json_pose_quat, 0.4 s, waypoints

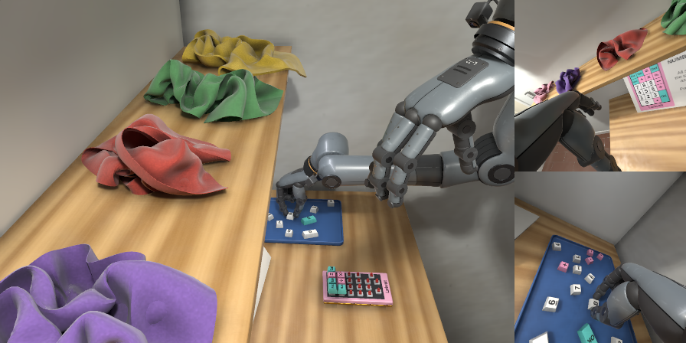R 416 -600 27, 0 0 -100, 56 -83 0, 2, tips 16 33 124, 25 60 125, 6 44 72, -13 40 64. L 500 0 453, 0 0 -100, -100 0 0, 96, tips 17 13 122, 29 -106 123, 6 -107 125, -18 -107 121. Camera 825 399 715, -27 -84 -47, -95 32 -3
{"right": {"position": [0.416, -0.600, 0.027], "rotation": [0.001, -0.956, -0.295, 0.001], "gripper": 0.002, "thumb": [0.016, 0.033, 0.124], "index": [0.025, 0.060, 0.125], "middle": [0.006, 0.044, 0.072], "ring": [-0.013, 0.040, 0.064]}, "left": {"position": [0.500, 0.000, 0.453], "rotation": [0.000, 0.707, -0.707, 0.000], "gripper": 0.096, "thumb": [0.017, 0.013, 0.122], "index": [0.029, -0.106, 0.123], "middle": [0.006, -0.107, 0.125], "ring": [-0.018, -0.107, 0.121]}}

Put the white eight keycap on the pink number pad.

{"right": {"position": [0.415, -0.577, 0.048], "rotation": [-0.001, -0.926, -0.377, 0.001], "gripper": 0.000, "thumb": [0.016, 0.035, 0.124], "index": [0.024, 0.056, 0.125], "ring": [-0.013, 0.040, 0.065]}}
